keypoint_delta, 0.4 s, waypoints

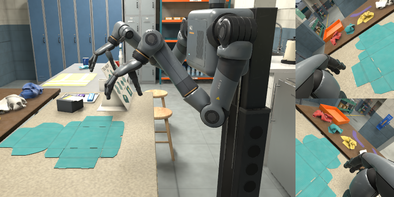R -231 251 1376, 0 100 0, -99 0 -17, 96, tips 17 -13 122, 29 106 123, 6 107 125, -18 107 121. L -89 272 974, 0 100 0, 99 0 17, 96, tips 17 13 122, 29 -106 123, 6 -107 125, -18 -107 121. Base. Camera 1325, 0 29 96, 100 0 0

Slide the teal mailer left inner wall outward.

R500500498499501500499501500 L500500498501500500501500500 B500500446
